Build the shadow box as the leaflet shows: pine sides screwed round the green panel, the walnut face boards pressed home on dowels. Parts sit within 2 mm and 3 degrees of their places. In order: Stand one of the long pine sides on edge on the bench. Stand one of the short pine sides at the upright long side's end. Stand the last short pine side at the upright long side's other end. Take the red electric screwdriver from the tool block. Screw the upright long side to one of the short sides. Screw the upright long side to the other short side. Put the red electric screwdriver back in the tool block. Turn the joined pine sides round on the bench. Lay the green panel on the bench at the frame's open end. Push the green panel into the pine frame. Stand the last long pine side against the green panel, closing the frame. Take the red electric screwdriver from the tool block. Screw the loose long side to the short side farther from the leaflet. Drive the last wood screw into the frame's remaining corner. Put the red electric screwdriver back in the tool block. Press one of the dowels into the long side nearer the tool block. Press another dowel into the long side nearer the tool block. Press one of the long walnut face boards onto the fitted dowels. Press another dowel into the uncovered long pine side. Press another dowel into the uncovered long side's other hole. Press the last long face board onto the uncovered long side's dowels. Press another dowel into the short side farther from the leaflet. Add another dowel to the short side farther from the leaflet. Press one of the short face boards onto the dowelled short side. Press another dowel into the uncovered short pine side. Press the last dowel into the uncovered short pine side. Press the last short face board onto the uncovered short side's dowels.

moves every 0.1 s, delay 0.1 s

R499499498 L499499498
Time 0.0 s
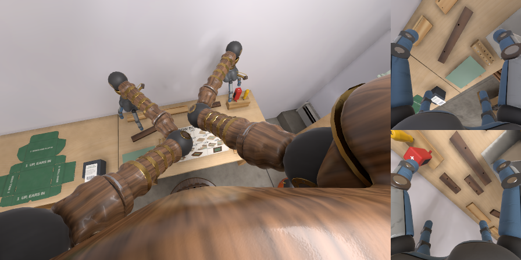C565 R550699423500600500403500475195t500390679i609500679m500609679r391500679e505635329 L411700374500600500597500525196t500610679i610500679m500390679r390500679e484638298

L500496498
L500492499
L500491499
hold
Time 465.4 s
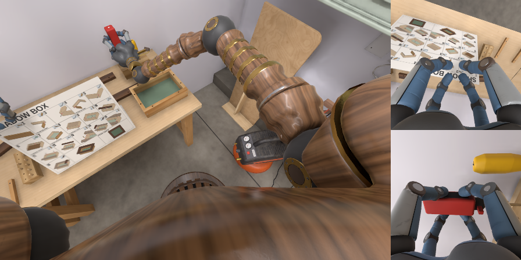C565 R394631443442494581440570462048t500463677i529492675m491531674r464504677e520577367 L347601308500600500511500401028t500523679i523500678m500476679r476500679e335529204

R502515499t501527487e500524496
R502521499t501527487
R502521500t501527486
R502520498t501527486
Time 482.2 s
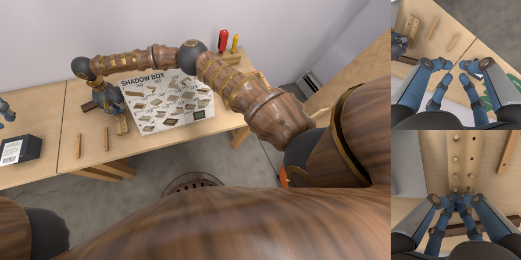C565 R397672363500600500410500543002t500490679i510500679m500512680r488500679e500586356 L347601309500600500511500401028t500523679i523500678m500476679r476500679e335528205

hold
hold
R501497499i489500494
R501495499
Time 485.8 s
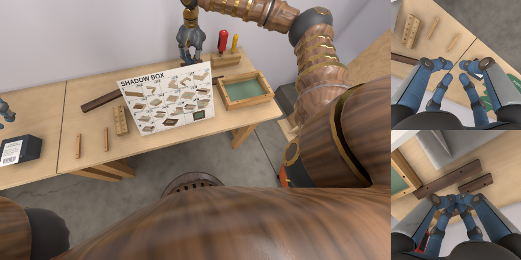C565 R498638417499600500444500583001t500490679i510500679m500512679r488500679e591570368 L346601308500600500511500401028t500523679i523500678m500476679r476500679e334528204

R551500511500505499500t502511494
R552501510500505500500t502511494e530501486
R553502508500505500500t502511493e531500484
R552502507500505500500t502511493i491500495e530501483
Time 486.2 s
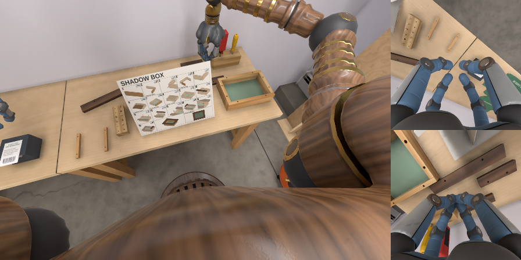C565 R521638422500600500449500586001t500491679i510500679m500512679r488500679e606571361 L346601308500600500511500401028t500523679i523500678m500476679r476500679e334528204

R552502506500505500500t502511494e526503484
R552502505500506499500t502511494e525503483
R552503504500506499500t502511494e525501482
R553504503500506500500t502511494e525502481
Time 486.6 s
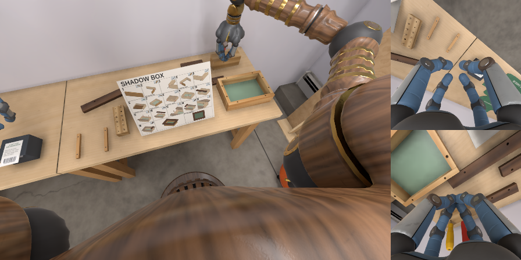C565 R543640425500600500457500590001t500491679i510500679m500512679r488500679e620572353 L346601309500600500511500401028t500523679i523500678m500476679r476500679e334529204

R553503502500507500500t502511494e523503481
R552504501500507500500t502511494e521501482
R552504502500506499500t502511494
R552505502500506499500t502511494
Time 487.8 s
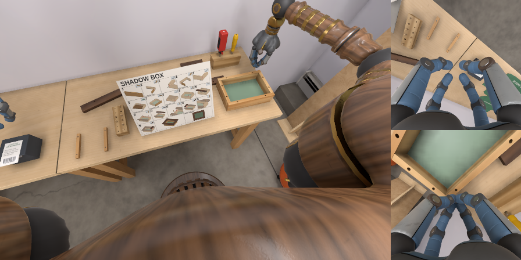C565 R589652427500600500475500597001t500491679i510500679m500512679r488501679e638578335 L346601309500600500511500401028t500523679i523500678m500476679r476500679e334529205

Rt502511493
Rt502511493
R499500499t502511494
R498500499t502511494
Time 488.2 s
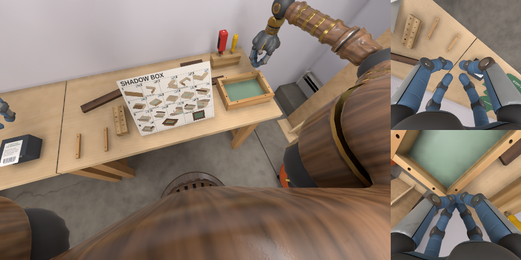C565 R589652427500600500475500597001t500491679i510500679m500512679r488501679e638578335 L346601309500600500511500401028t500523679i523500678m500476679r476500679e334529205

Rt502511494m499482489
Rt502511493
Rt502511493
Rt502511493
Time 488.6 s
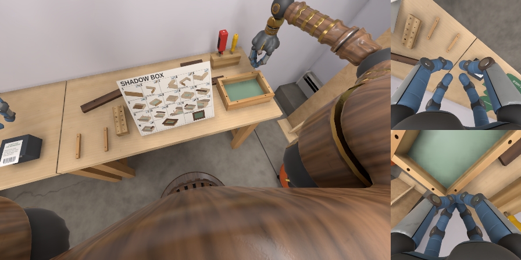C565 R589652427500600500475500597001t500491679i510500679m500512679r488501679e638578335 L346601309500600500511500401028t500523679i523500678m500476679r476500679e334528205

R501502499t502511494
R501507498t502510494
R500511498t502511494
R500513498t502511494
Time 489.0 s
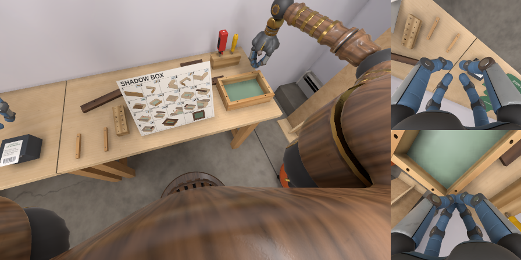C565 R589655427500600500475500597001t500490679i510500679m500512679r488500679e638580335 L346601309500600500511500401028t500523679i523500678m500476679r476500679e334529205

R500511499t502511494
R501508499t502511494
R500505499t502511493
R500504499t502511493
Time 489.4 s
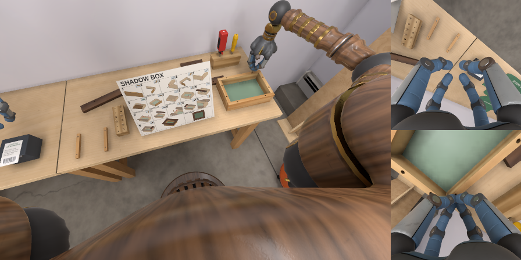C565 R589659427500600500475500597001t500490679i510500679m500512679r488500679e637582335 L346601309500600500511500401028t500523679i523500678m500476679r476500679e334529205

R500503499t502511493
R500502499t502510494
R500502499t502510494e499499501
R500502499t502511494e499499501
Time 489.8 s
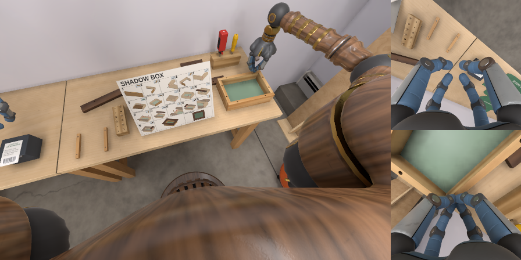C565 R589661427500600500475500597001t500490679i510500679m500512679r488500679e637583335 L346601309500600500511500401028t500523679i523500678m500476679r476500679e334529205

R500502499t502511494e499501500
R500503499t502511494e498503501
Rt502511494e498503501
Rt502511494
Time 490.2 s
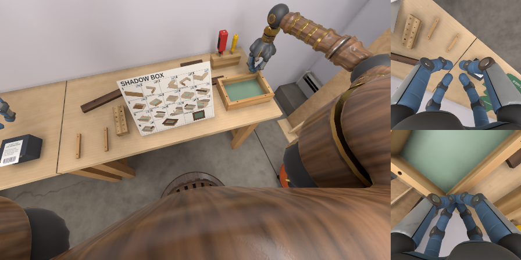C565 R589661427500600500475500597001t500490679i510500679m500511679r488500679e637583335 L346601309500600500511500401028t500523679i523500678m500476679r476500679e334529205

R500502499t502511494
Rt502511494
Rt502511494
R500500499t502511494
Rt502511493
Rt502511493
Rt502511493
R500499499t502511494
Rt502511494
Rt502511494
Rt500510494i492501496m498483490
Rt500507496i495501497m499488493r509501495
R500501499t500501499i500501499m499497498r502501499
R500502499t500498500i502501500m499501500r499501500
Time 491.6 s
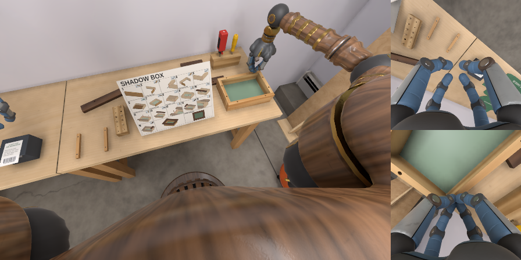C565 R589661427500600500475500597003t500490679i511500679m500512679r488501680e637583335 L346601309500600500511500401028t500523679i523500678m500476679r476500679e334529205

Rt500497500i503501500m499502500r498501500
Rt500497500i503501501m500502500r498500500
Rt500497499i504501500m500502499r497500499
Rt500498500i502500500m500502500
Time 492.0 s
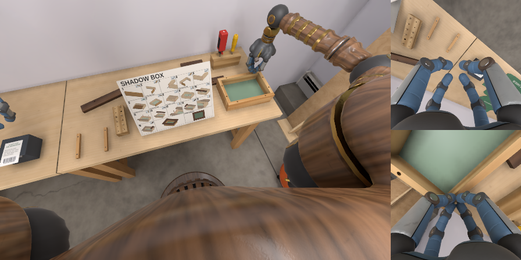C565 R589662427500600500475500597009t500486679i514501679m500514679r485501680e637583335 L346601309500600500511500401028t500523679i523500678m500476679r476500679e334529205

R500498499m500501500r499500500
Ri500499500
R500497499m500499500r501499500
R500496499
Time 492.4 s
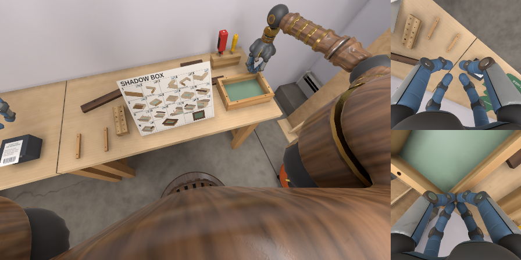C565 R589662427500600500475500597011t500485679i515501679m500515679r484501679e637583335 L346601309500600500511500401028t500523679i523500678m500476679r476500679e334529205

R501496499t500501500i499499500r502499500
hold
hold
R500499499r500500499
hold
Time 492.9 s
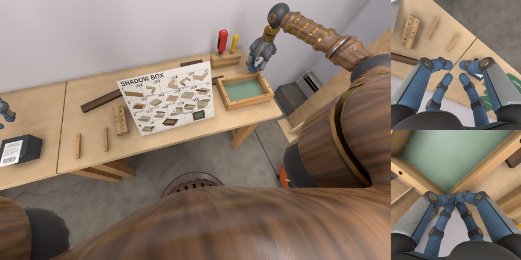C565 R589661427500600500475500597009t500486679i514500679m500515679r486500678e637583335 L346601309500600500511500401028t500523679i523500678m500476679r476500679e334529205

hold
Rt500504500i497500500m500496500r503500500
Rt500506500i495500500m500495500r504500500
Rt500506499i495500500m500494499r505500500
Rt500506499i494500500m500498499r501500500
Rt500503498i497500498m500496498r502500499
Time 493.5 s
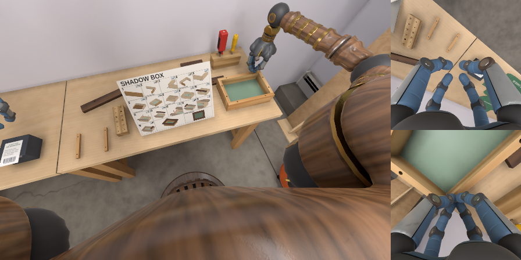C565 R589661427500600500475500597003t500489680i512500680m500512680r488500680e637583335 L346601309500600500511500401028t500523679i523500678m500476679r476500679e334529205

Rt500517490i477500485m501476485r522500486
Rt500527480i464500471m500461470r537500471
Rt500525482i468500475m500463471
Rt500523484m501467475r530500477
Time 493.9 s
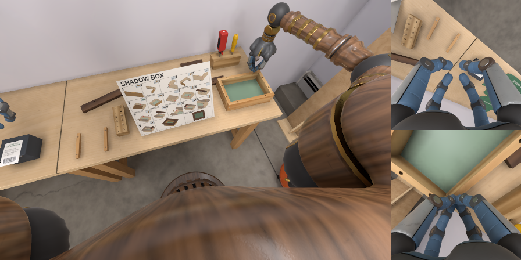C565 R589660427500600500475500597000t500493678i507501677m499509678r492500677e637583335 L346601309500600500511500401028t500523679i523500678m500476679r476500679e334529205

R500503499t500519487i475499482m501472480r525500482
R500505499t500516490i480499486m501477484r521500486
R500507499t500513492i485499490m501482488r515500490
R500510499t500509495i490499494m501488493r510499494
R500512499t500506497i495499497m501493496r504500498
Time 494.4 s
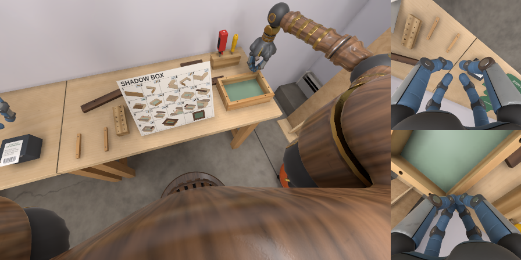C565 R589661427500600500475500597000t500491679i507501677m499509678r492500677e637583335 L346601309500600500511500401028t500523679i523500678m500476679r476500679e334529205

R500513499
R500515499
R500517499
R500518499
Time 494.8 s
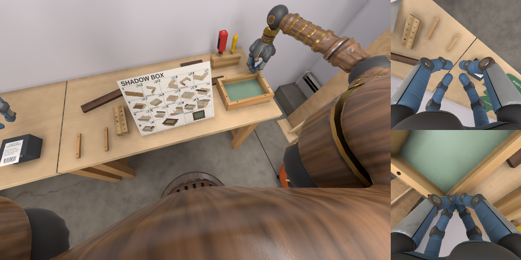C565 R589663428500600500475500597000t500492679i507500677m500509678r493500676e637585336 L346601309500600500511500401028t500523679i523500678m500476679r476500679e334529206

R500520499i496500498
R500520499
R500520499
R500520498
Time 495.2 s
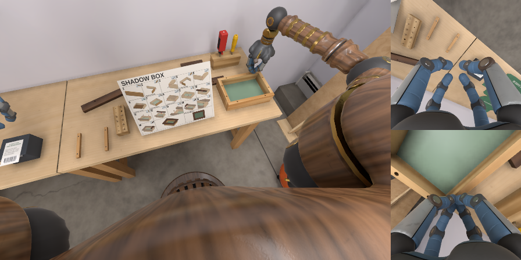C565 R589664428501600500475500597000t500491679i507500677m500508678r493499676e637586336 L346601310500600500511500401028t500523679i523500678m500476679r476500679e334529207

R500520498
hold
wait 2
R500520499
R500521499
